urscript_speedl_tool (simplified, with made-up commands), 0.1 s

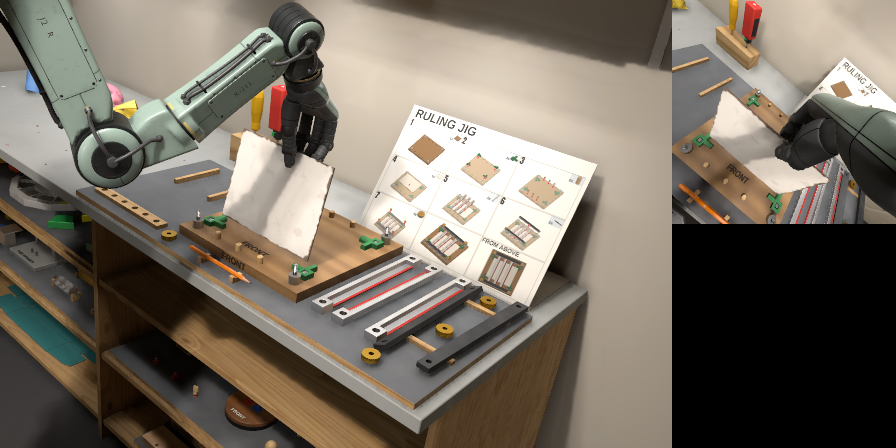R -28 434 1200, -15 98 -9, 51 16 85, 0, tips 20 50 147, 26 68 148, 5 64 149, -16 62 144. Base. Camera 1406, 5 42 91, 99 -12 0

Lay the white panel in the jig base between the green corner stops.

speedl(in_tool([0.005, -0.004, 0.026, 0.00, 0.00, 0.00]), a=5)
rq_move(255)
set_thumb([0.000, 0.000, 0.000])
set_index([0.000, 0.000, 0.000])
set_middle([0.000, 0.000, 0.000])
set_ring([0.000, 0.000, 0.000])
set_base([0.000, 0.000, 0.00])
